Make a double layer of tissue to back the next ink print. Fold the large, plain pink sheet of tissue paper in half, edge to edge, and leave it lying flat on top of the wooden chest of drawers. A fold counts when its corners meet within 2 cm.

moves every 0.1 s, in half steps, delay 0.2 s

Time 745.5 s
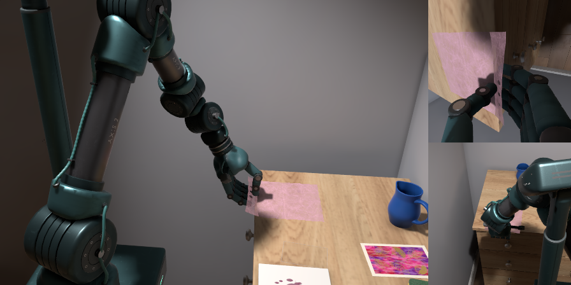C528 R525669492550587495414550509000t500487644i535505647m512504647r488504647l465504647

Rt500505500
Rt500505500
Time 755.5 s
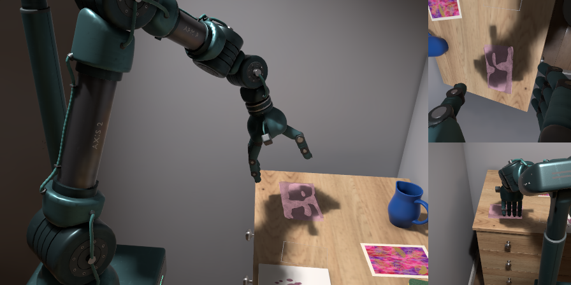C528 R539636477542591498409542505117t500432645i535568647m512568647r488567647l465568647

hold
R500500500500500500500
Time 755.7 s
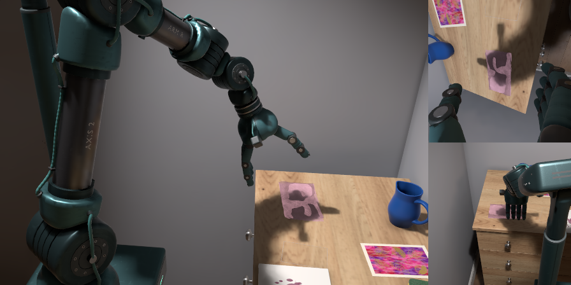C528 R537635474545589498411546505126t500426644i535573647m512573646r488571647l465572647

hold
hold
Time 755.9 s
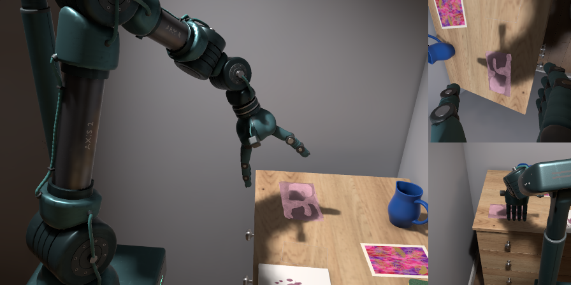C528 R537635474545589497411546505126t500424644i535574647m512574646r488574646l465574647

hold
hold
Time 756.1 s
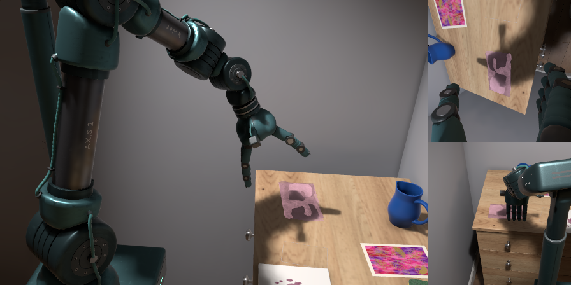C528 R537635474546589497411546505126t500424644i535574647m512574647r488574647l465574647

hold
hold
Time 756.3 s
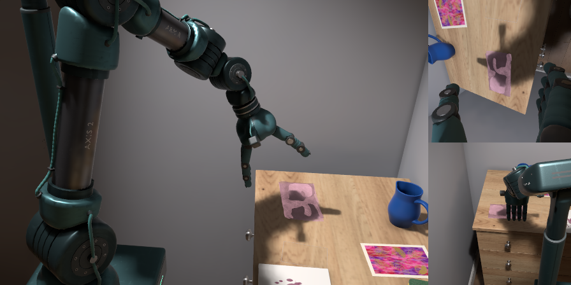C528 R537635474546589497411546505126t500424644i535574647m512574647r488574647l465574647

hold
hold
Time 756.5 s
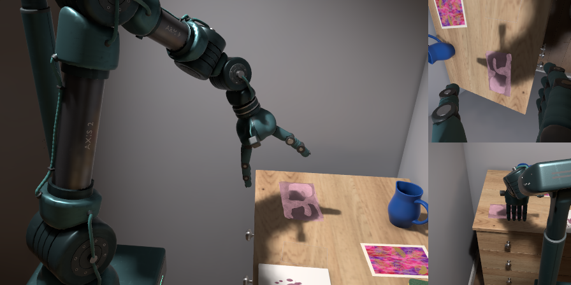C528 R537635474546589497411546505126t500424644i535574647m512574647r488574647l465574647

done
